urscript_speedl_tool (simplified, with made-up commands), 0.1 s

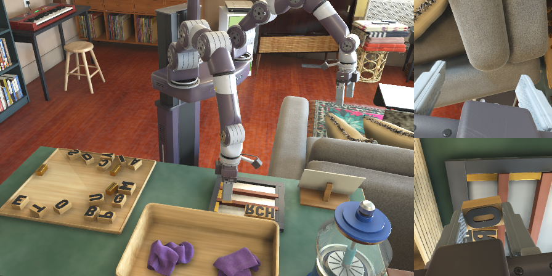R 93 802 923, -1 100 -4, 4 4 100, 49. L 585 637 1326, 12 99 -10, -64 0 -77, 94. Base. Camera 895, 2 54 84, 100 -3 0

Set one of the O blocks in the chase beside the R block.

right: speedl(in_tool([-0.137, -0.010, 0.058, -0.01, -0.02, 0.40]), a=5)
right: rq_move(148)
left: speedl(in_tool([0.001, -0.003, 0.001, 0.00, 0.00, 0.00]), a=5)
left: rq_move(0)
set_base([0.000, 0.000, 0.00])
